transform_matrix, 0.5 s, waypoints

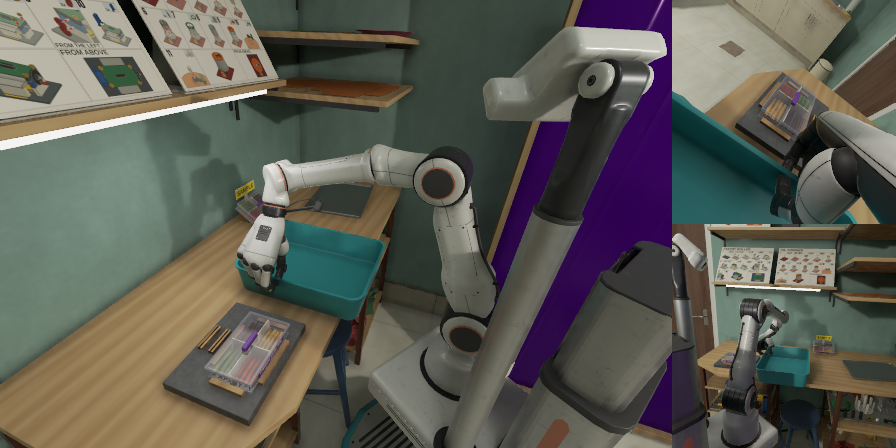R 463 300 67, 7 -13 -99, -56 82 -14, 0, tips 25 55 155, 27 74 157, 9 62 96, -14 58 85, -30 57 77. Base. Camera -177 585 652, 69 -52 -49, -58 -81 4
matrix: -0.828 -0.557 0.070 0.463 -0.561 0.818 -0.125 0.300 0.012 -0.143 -0.990 0.067; gripper: 0.000; thumb: 0.025 0.055 0.155; index: 0.027 0.074 0.157; middle: 0.009 0.062 0.096; ring: -0.014 0.058 0.085; little: -0.030 0.057 0.077
base: 0.000 0.000 0.000

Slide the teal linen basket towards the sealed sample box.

matrix: -0.913 -0.404 0.052 0.515 -0.407 0.902 -0.143 0.288 0.011 -0.152 -0.988 0.067; thumb: 0.026 0.069 0.147; index: 0.029 0.062 0.149; middle: 0.009 0.062 0.090; ring: -0.014 0.060 0.080; little: -0.030 0.059 0.073
